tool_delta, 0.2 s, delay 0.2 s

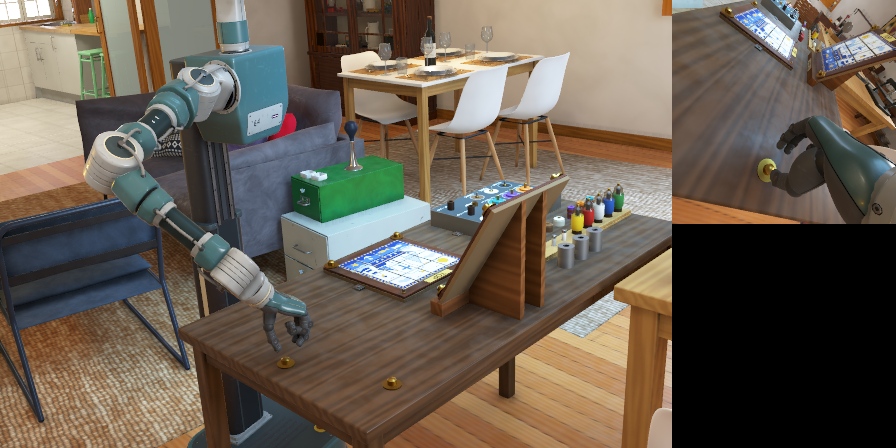R -154 776 1430, 0 100 0, 83 0 55, 31, tips 15 24 124, 24 69 125, 7 70 125, -10 40 66, -22 39 59. Base. Camera 1605, -2 34 94, 100 7 0

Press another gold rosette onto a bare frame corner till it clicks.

R498491513500500500501t499499500i500500500m500500500r500500500l500500500 B500500500
